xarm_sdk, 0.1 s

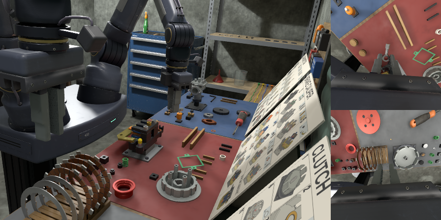R 380 -418 223, 0 0 -100, 0 -100 0, 16. L 382 92 108, 0 0 -100, 81 -59 0, 18. Base. Camera 687 -714 411, -36 87 -34, 91 40 8
right.set_servo_cartesian([380.2, -417.9, 222.7, 179.8, 0.0, 0.0])
right.set_gripper_position(123)
left.set_servo_cartesian([381.6, 91.5, 108.3, 180.0, -0.2, 53.8])
left.set_gripper_position(138)
base.move(0.0, 0.0, 0.0)

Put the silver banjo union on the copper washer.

right.set_servo_cartesian([380.3, -418.1, 222.7, 179.8, 0.0, 0.0])
left.set_servo_cartesian([372.0, 41.4, 108.5, 179.9, 0.3, 79.7])
left.set_gripper_position(76)
base.move(0.1, 0.0, 0.0)
